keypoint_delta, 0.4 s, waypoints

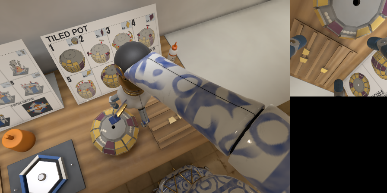R -6 525 196, 0 100 1, -48 -1 88, 105, tips 0 -64 147, 51 29 147, -51 29 147. Base. Camera 713, 5 91 40, 100 -5 0

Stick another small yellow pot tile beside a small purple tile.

R559500550497499533507501467t500513500i484491496m516491496 B500500500
